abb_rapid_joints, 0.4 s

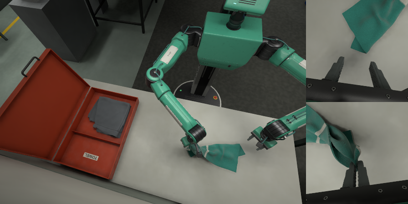R joints 92 20 -96 72 -88 86 14, 704 -95 984, 0 -1 -100, 61 -79 1, 6. L joints 91 52 -95 104 83 -81 6, 609 278 983, 13 0 -99, -71 -70 -10, 57. Torso joints 656. Base. Camera 947 -213 1944, -42 -15 -89, -26 96 -4
T_ROB_R: MoveAbsJ [91.7,20.1,-96.1,71.7,-87.5,85.6,14.0], vmax, fine, tool0;
T_ROB_R: g_MoveTo 5.9;
T_ROB_L: MoveAbsJ [91.0,52.2,-94.8,103.7,83.4,-81.1,6.3], vmax, fine, tool0;
T_ROB_L: g_MoveTo 57.0;
Set_torso [656.0];
Set_base [0.0,0.0,0.0];

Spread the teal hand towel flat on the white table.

T_ROB_R: MoveAbsJ [91.7,20.1,-96.1,71.7,-87.5,85.5,14.2], vmax, fine, tool0;
T_ROB_R: g_MoveTo 4.7;
T_ROB_L: MoveAbsJ [90.0,52.0,-96.1,101.9,84.1,-79.0,-11.1], vmax, fine, tool0;
Set_base [0.0,-0.1,0.0];
